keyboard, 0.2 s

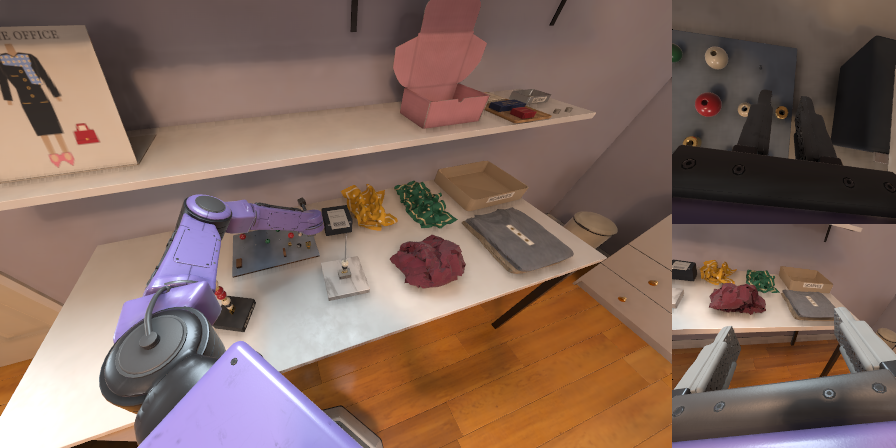R 530 386 -117, 3 12 99, 92 -38 2, 94. L -118 684 670, -17 75 64, 97 0 25, 26. Head 34 45. Camera 1545, 0 71 71, 100 0 0

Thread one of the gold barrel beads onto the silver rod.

L> a1 f15 w4
